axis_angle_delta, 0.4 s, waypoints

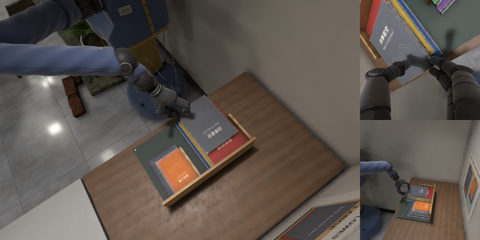R 727 -118 109, 33 32 -89, -63 -63 -46, 47, tips 0 -35 177, 15 33 178, -15 34 178. Base. Camera 1161 -299 992, -41 16 -90, 55 83 -10

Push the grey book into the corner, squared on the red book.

position: 5.1 1.8 0.0; rotation: 0.47 -0.88 -0.05 0.3; gripper: 4.6; thumb: 0.0 0.0 0.0; index: 0.0 0.1 0.0; middle: 0.0 -0.2 0.0
base: 0.0 0.0 0.0
